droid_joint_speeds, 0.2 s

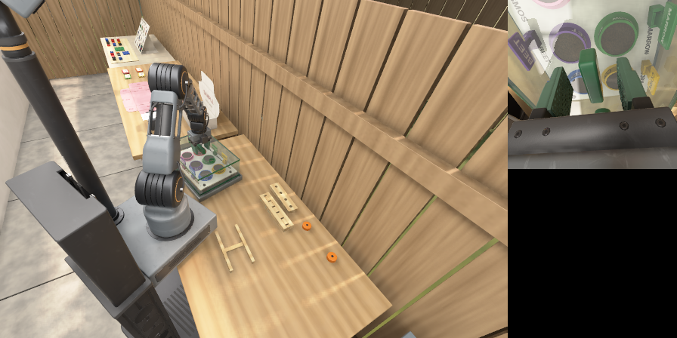R joints -32 33 108 0 39 -45, 433 234 955, 0 0 -100, 97 -23 0, 54. Torso joints 577. Base. Camera -200 -493 1691, 62 40 -67, 59 -80 6

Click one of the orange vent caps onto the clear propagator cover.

[0.01, -0.16, 0.02, 0.00, 0.14, 0.00, 0.43, 0.000, 0.000, 0.000, 0.00]
